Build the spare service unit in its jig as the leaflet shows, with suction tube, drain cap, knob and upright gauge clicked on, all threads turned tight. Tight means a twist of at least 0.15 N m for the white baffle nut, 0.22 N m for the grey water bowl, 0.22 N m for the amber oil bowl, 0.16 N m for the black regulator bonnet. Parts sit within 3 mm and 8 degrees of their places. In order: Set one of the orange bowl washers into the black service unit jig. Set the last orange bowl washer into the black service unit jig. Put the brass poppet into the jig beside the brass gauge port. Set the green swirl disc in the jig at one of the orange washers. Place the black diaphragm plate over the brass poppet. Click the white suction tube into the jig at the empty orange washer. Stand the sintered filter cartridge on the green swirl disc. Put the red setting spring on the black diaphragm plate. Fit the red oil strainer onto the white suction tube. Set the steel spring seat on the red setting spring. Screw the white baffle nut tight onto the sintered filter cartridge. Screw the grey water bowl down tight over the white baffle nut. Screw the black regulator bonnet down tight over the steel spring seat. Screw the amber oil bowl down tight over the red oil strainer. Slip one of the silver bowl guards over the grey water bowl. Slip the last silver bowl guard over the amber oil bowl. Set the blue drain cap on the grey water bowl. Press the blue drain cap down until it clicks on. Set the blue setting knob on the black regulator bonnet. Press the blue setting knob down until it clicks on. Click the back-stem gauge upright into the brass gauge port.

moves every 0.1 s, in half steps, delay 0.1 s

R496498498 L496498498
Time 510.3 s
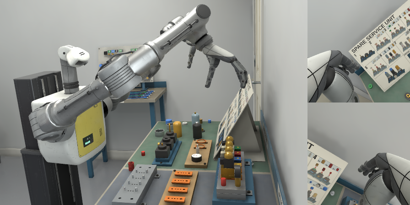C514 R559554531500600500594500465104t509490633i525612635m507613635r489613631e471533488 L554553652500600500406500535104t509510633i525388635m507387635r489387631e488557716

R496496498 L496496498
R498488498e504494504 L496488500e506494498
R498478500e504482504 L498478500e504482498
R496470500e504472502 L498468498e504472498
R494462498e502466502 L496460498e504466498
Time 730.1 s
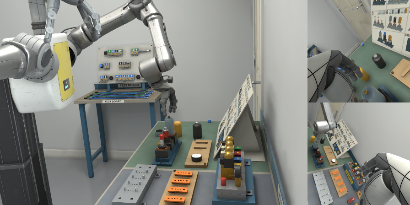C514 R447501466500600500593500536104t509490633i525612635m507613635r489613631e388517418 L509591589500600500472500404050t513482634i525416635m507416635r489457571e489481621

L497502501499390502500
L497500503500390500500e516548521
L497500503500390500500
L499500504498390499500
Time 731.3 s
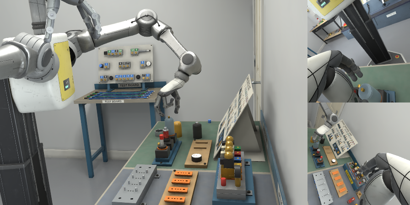C514 R447501466500600500593500536104t509490633i525612635m507613635r489613631e388517418 L509592589501600501584499555050t513482634i525416635m507416635r489457571e488495659

L497498503498390499500
L497500503498388499500
L497500503496388499500
L497498503496390499500
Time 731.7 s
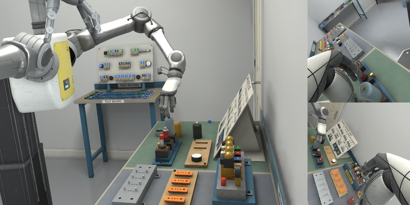C514 R447501466500600500593500536104t509490633i525612635m507613635r489613631e388517418 L509592589500600501518499598050t513482634i525416635m507416635r489457571e481489673

L497498501498390499500
L496498500499388497500e496458477
L499498504501398498500
L511498517503434499500
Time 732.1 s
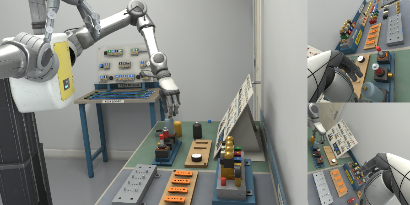C514 R447501466500600500593500536104t509490633i525612635m507613635r489613631e388517418 L509591589499600500441500581050t513482634i525416635m507416635r489457571e479481670

L530498527501468498500e497506507
L548504536501476498500e496526526
L560512545501470498500e499538530
L562516545501464498500e503544527
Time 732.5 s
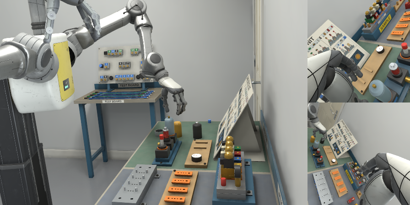C514 R447501466500600500593500536104t509490633i525612635m507613635r489613631e388517418 L517592594499600500420499561050t513482634i525416635m507416635r489457571e478484674

L563520543499464497500e503552525
L561524541499464497500e506550517
L561528541501462498500e511544504
L558532539501462498500e516540493
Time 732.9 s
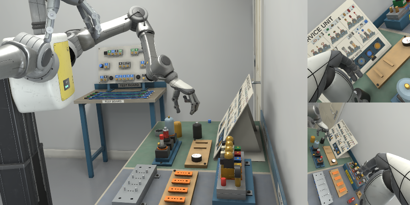C514 R447501466500600500593500536104t509490633i525612635m507613635r489613631e388517418 L531597603499600500407500537050t513482634i525416635m507416635r489457571e479493678

L549538534501466498500e518540488
L534538524501476498500e515536489
L517534513501486498500e512532490
L504520506
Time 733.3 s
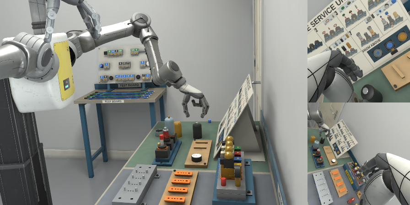C514 R447501466500600500593500536104t509490633i525612635m507613635r489613631e388517418 L541605609499600500401499517050t513482634i525416635m507416635r489457571e482500676

L499504504
hold
hold
L499522502500498500500
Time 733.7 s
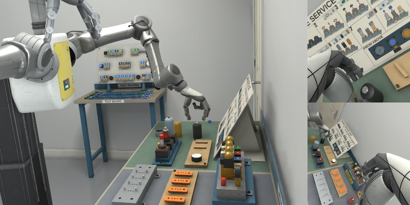C514 R447501466500600500593500536104t509490633i525612635m507613635r489613631e388517418 L541606610500600500401500516050t513482634i525416635m507416635r489457571e482501676

L500542500
L500546500
L497534501
L497518503
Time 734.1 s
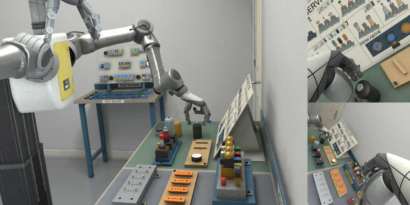C514 R447501466500600500593500536104t509490633i525612635m507613635r489613631e388517418 L541614609499600500401499515050t513482634i525416635m507416635r489457571e484509675

L497506501e504506495
L497500501e501502496
Le500500500
hold
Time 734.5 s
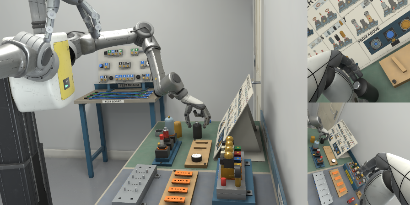C514 R447501466500600500593500536104t509490633i525612635m507613635r489613631e388518418 L541616609500600500401500515050t513482634i525416635m507416635r489457571e484510675

Lt500498500i500502500m500501500
Lt501495500i500505500m500505500
hold
Lt501496500i500505500m500505500
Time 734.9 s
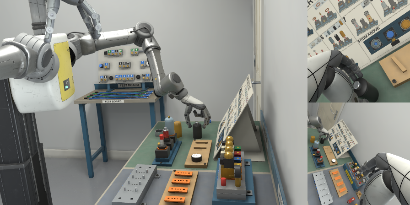C514 R447501466500600500593500536104t509490633i525612635m507613635r489613631e388517418 L541616610500600500401500515044t514479634i525420635m507419635r489457571e484510675

Lt501496500i500505500m500505500
Li500505500m500505500
Lt500501500i500501500m499500500
Lt500495499i500501499m500501499r500500499
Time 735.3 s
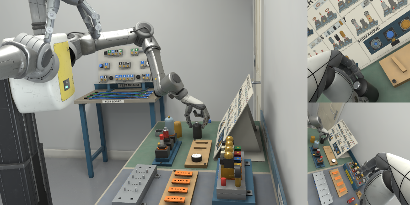C514 R447501466500600500593500536104t509490633i525612635m507613635r489613631e388517418 L541616610500600500401500515039t514478634i525424636m506423635r489457571e484510675

Lt501490498i500503499m500503499r500500497
Lt501488498i500505499m500505499
L497494501t500490498i499505499r500500497
L497478501t501490498i499507499m500506498r500500497
L497458501498496499500t501490498r500500497e496462499
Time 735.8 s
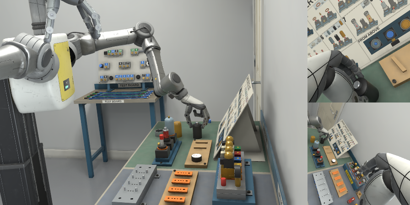C514 R447501466500600500593500536104t509490633i525612635m507613635r489613631e388517418 L541614609500600500401500515036t514476634i526424635m507424635r489457567e483508675

L493434495498486499500t501490498r500500497
L487416489500476500500t501489498i499506499m500505499r500499497
L476408478502470501500t501489498r500499497
L465410467502468501500e502428460
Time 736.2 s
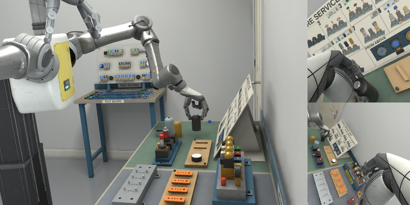C514 R447501466500600500593500536104t509490633i525612635m507613635r489613631e388517418 L540601608500600499400500503036t514476634i526424635m507424635r489456563e482496673

L455418455500466500500t501489499r500499498e507432447
L449430444500466500500t501489498e512442436
L441444437502466501500e515454427
L434454432502464501500t501489498r500498499e517460412
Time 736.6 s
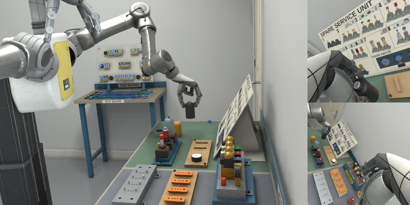C514 R447501466500600500593500536104t509490633i525612635m507613635r489613631e388517418 L529584596501600499403500475036t514476634i526424635m507424635r489455561e484483662

L431464428502464501500e518466404
L430472426502466501500e516474397
L428482425501466503500e515484394
L429494428501466503500e512494391
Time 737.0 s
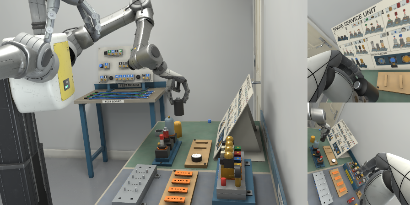C514 R447501466500600500593500536104t509490633i525612635m507613635r489613631e388517418 L515578580501600500413500451036t514476634i526424635m507424635r489453560e487478642

L438512438502468501500e514510398
L451530449500472500500e514526413
L471538470500482500500e512532440
L485534488500490500500
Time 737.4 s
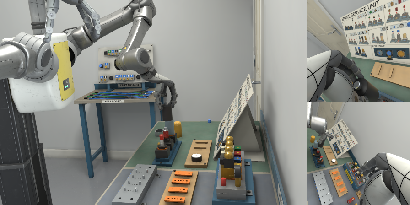C514 R447501466500600500593500536104t509490633i525612635m507613635r489613631e388517418 L505583569501600500424501435036t514476634i526424635m507424635r489453560e490481624

L494520500
hold
L497498503499500502500
hold
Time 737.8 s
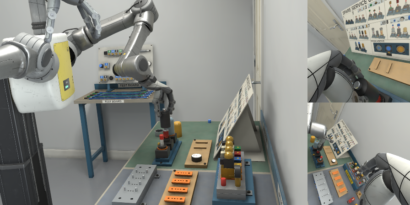C514 R447501466500600500593500536104t509490633i525612635m507613635r489613631e388517418 L504586569500600500425500434036t514476634i526424635m507424635r489453560e490484623

hold
L497500501
L497504503499500497500
L497508503
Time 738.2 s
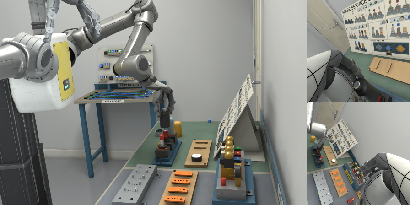C514 R447501466500600500593500536104t509490633i525612635m507613635r489613631e388517418 L504586569500600500425500434036t514476634i526424635m507424635r489453560e490484623

L499510504
L499520504
L497532503
L497536501
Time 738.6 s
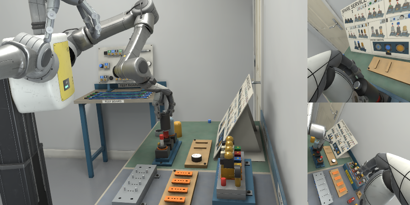C514 R447501466500600500593500536104t509490633i525612635m507613635r489613631e388517418 L504590569501600500425500434036t514476634i526424635m507424635r489453560e492488622

L497536501
L497536501
L497534503
L497524503e502518488
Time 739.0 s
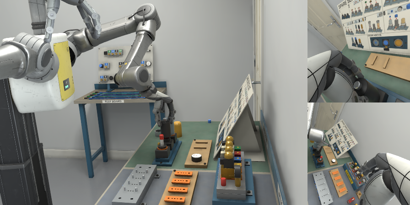C514 R447501466500600500593500536104t509490633i525612635m507613635r489613631e388517418 L504599569501600500425500434036t514476634i526424635m507424635r489453560e493494621

L497512501
hold
hold
L499500502500530500500
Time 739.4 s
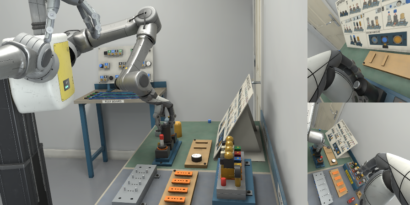C514 R447501466500600500593500536104t509490633i525612635m507613635r489613631e388517418 L504601569501600500425500434036t514475634i526424636m507424635r489453560e493495620

L499500502500564500500
L499500502500590500500e505512577
L499500502498604499500
L499500502498610499500e494502600
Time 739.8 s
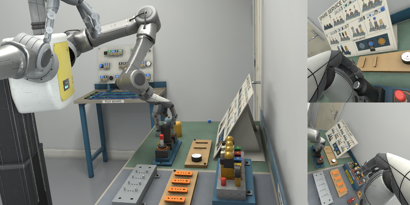C514 R447501466500600500593500536104t509490633i525612635m507613635r489613631e388517418 L504601569500600500403501477036t514476634i525424636m507424635r489453560e494495634

L497500501498612499500
L497500501497612501500e480490595
L497500501497610501500
L497500501499612502500
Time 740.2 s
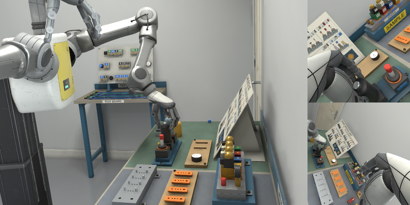C514 R447501466500600500593500536104t509490633i525612635m507613635r489613631e388517418 L504601569500600500416500555036t514476634i525425635m507425635r489453560e490493652

L497500501497612501500
L497498501497612501500
L497500501497612501500
L497500501499610502500e513532482
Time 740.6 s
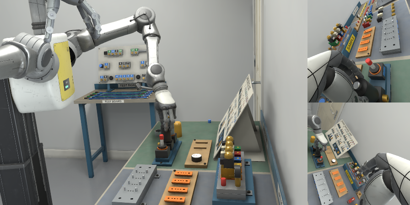C514 R447501466500600500593500536104t509490633i525612635m507613635r489613631e388517418 L504601569500600500482500598036t514476634i525425635m507425635r489453560e489494657

L497500501499610502500
L499500502501610503500
L497500501499610502500e524526415
L497500501500610500500
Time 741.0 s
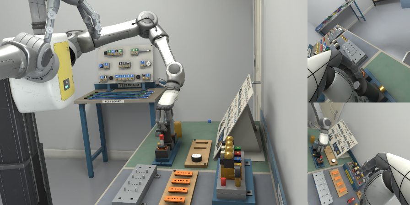C514 R447501466500600500593500536104t509490633i525612635m507613635r489613631e388517418 L504601569500600500559500581036t514476634i525424635m507425635r489453560e493500647

L497500501502610501500
L498500499502610501500
L497500501502610501500
L497500501502610501500
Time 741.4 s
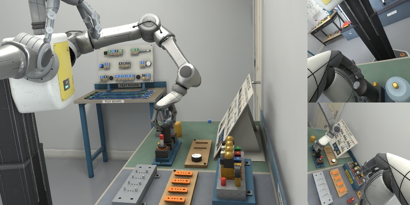C514 R447501466500600500593500536104t509490633i525612635m507613635r489613631e388517418 L504601569500600500599501513036t514476634i525424635m507425635r489453560e495503627

L497500501503612499500
L496500500501612498500e492502422
L496500500501610498500e490498436
L497500501503610499500
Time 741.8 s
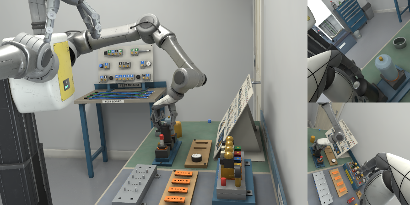C514 R447501466500600500593500536104t509490633i525612635m507613635r489613631e388517418 L504601569500600500578500437035t514476634i525425635m507425635r489453560e494502612

L497500501503610499500
L497500501501612498500
L497498501500610500500t501488498
L497498501500610500500t501488498
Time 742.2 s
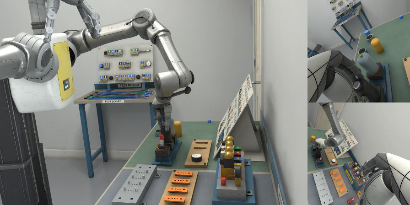C514 R447501466500600500593500536104t509490633i525612635m507613635r489613631e388517418 L504601569501600500507500400035t514476634i525424635m507425635r489453560e490494604

L497500501501610498500t501489498
L497500501501608498500t501489498e495470513
L497498501500606500500t501489498
L497500501500596500500
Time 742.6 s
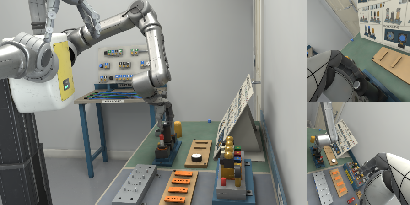C514 R447501466500600500593500536104t509490633i525612635m507613635r489613631e388517418 L504601569500600500426500433035t514476634i525424636m507424635r489453560e488485606

L497500501500578500500
L497498501500544500500
L497500501498516499500t501489498
Lt501489498
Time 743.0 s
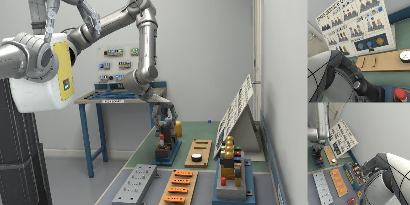C514 R447501466500600500593500536104t509490633i525612635m507613635r489613631e388517418 L504601569500600500407500465035t514476634i525424636m507424635r489453560e488481609

Lt501489498
Lt500492499i500505499m500504499
Lt500497500i500502500m500501500
Lt500501500i500499500m500499500
hold
Lt500501500i500499500m500499500
Lt500501500
Lt500503500i500497500m500497500
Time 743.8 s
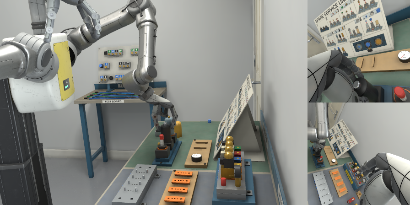C514 R447501466500600500593500536104t509490633i525612635m507613635r489613631e388517418 L504601569500600499406500465040t514478634i526422636m507422636r489453560e488481609

Lt499504500i500496500m500496500
Lt500502500i500497500
Lr500502505
L497498503500492500500r500503507
L499498502500454500500r500503507
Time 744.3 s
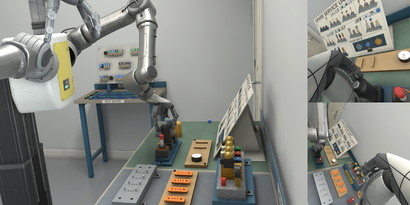C514 R447501466500600500593500536104t509490633i525612635m507613635r489613631e388517418 L504601569500600499407500464046t514480634i526418636m507418636r489455563e488481609

L499498502500414500500r500501506
L498500499502394501500e510550474
L497500501502392501500
L497498501500390500500r500500501
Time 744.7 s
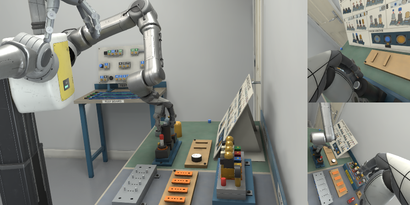C514 R447501466500600500593500536104t509490633i525612635m507613635r489613631e388517418 L504601569500600500445500417046t514480634i526418636m507418636r489456570e490490605

L497498503500390500500r500500501
L497500503500390500500
L497500501498392499500e514552520
L498500499498392499500
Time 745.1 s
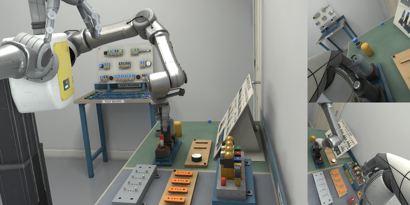C514 R447501466500600500593500536104t509490633i525612635m507613635r489613631e388517418 L504601569501600501532500405046t514480634i526418636m507418636r489456571e493501608

L497500501499392502500
L499498504497390501500
L500498504498390499500e511528566
L500500504498390499500
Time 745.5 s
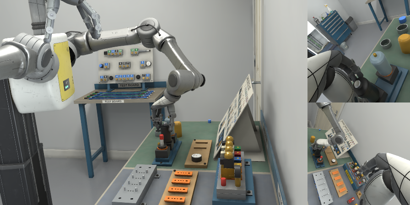C514 R447501466500600500593500536104t509490633i525612635m507613635r489613631e388517418 L504601568500600501590500457046t514480634i526418636m507418636r489456571e495509620

L499500504498390499500
L497500503498390499500
L499498504498390499500
L499498504498390499500
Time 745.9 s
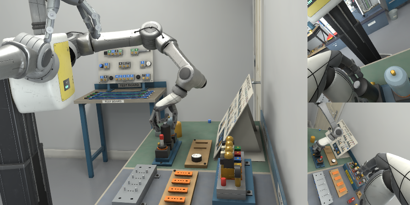C514 R447501466500600500593500536104t509490633i525612635m507613635r489613631e388517418 L504602568500600501593499536046t514480634i526418636m507418636r489456571e495511639

L497498503498390499500e481486600
L497498503496390499500
L497496503496392499500
L497496503496392499500
